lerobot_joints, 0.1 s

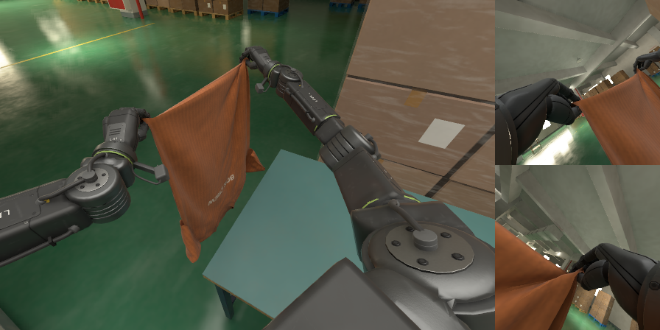R joints 59 46 -32 49 -35 15 93, 757 -476 535, 89 11 -45, 46 -4 89, 0, tips 7 44 100, 19 44 105, 2 50 108, -10 40 102, -23 42 92. L joints 88 24 -95 112 -11 -59 104, 571 -93 537, 69 -47 -56, -54 19 -82, 0, tips 13 -45 100, 18 -52 106, 2 -44 104, -11 -42 103, -23 -43 92. Torso joints 936. Base. Head -35 45. Camera 123 -49 808, 58 -40 -71, -57 -82 0
{"right_j1.pos": 58.6, "right_j2.pos": 46.4, "right_j3.pos": -31.8, "right_j4.pos": 49.3, "right_j5.pos": -34.6, "right_j6.pos": 14.9, "right_j7.pos": 93.2, "right_grip.pos": 0, "right_thumb_x.pos": 7.3, "right_thumb_y.pos": 44.4, "right_thumb_z.pos": 99.6, "right_index_x.pos": 19.1, "right_index_y.pos": 44.4, "right_index_z.pos": 104.9, "right_middle_x.pos": 1.7, "right_middle_y.pos": 50.5, "right_middle_z.pos": 107.7, "right_ring_x.pos": -10.3, "right_ring_y.pos": 39.8, "right_ring_z.pos": 102.5, "right_little_x.pos": -23.0, "right_little_y.pos": 41.8, "right_little_z.pos": 92.0, "left_j1.pos": 87.8, "left_j2.pos": 24.1, "left_j3.pos": -95.1, "left_j4.pos": 112.1, "left_j5.pos": -10.6, "left_j6.pos": -59.4, "left_j7.pos": 104.3, "left_grip.pos": 0, "left_thumb_x.pos": 13.0, "left_thumb_y.pos": -44.8, "left_thumb_z.pos": 99.6, "left_index_x.pos": 17.8, "left_index_y.pos": -51.7, "left_index_z.pos": 106.2, "left_middle_x.pos": 2.4, "left_middle_y.pos": -43.6, "left_middle_z.pos": 103.7, "left_ring_x.pos": -10.9, "left_ring_y.pos": -41.7, "left_ring_z.pos": 102.5, "left_little_x.pos": -22.9, "left_little_y.pos": -42.9, "left_little_z.pos": 92.0, "t1.pos": 936.0, "forward.pos": 0.0, "left.pos": 0.0, "turn_left.pos": 0.0, "pan.pos": -35.0, "tilt.pos": 45.1}

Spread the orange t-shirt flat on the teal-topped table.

{"right_j1.pos": 59.5, "right_j2.pos": 45.2, "right_j3.pos": -31.9, "right_j4.pos": 46.7, "right_j5.pos": -34.8, "right_j6.pos": 15.6, "right_j7.pos": 92.4, "right_grip.pos": 0, "right_thumb_x.pos": 17.3, "right_thumb_y.pos": 67.7, "right_thumb_z.pos": 83.8, "right_index_x.pos": 15.9, "right_index_y.pos": 26.2, "right_index_z.pos": 95.4, "right_middle_x.pos": 3.7, "right_middle_y.pos": 35.7, "right_middle_z.pos": 99.4, "right_ring_x.pos": -10.3, "right_ring_y.pos": 39.8, "right_ring_z.pos": 102.5, "right_little_x.pos": -22.9, "right_little_y.pos": 41.7, "right_little_z.pos": 92.0, "left_j1.pos": 87.1, "left_j2.pos": 23.6, "left_j3.pos": -95.2, "left_j4.pos": 111.5, "left_j5.pos": -11.0, "left_j6.pos": -59.4, "left_j7.pos": 104.2, "left_grip.pos": 0, "left_thumb_x.pos": 17.2, "left_thumb_y.pos": -66.3, "left_thumb_z.pos": 84.8, "left_index_x.pos": 16.3, "left_index_y.pos": -28.1, "left_index_z.pos": 95.7, "left_middle_x.pos": 3.7, "left_middle_y.pos": -36.6, "left_middle_z.pos": 99.9, "left_ring_x.pos": -11.0, "left_ring_y.pos": -41.6, "left_ring_z.pos": 102.5, "left_little_x.pos": -22.8, "left_little_y.pos": -42.8, "left_little_z.pos": 92.0, "t1.pos": 936.2, "forward.pos": -0.1, "left.pos": 0.0, "turn_left.pos": 0.0, "pan.pos": -34.9, "tilt.pos": 45.1}
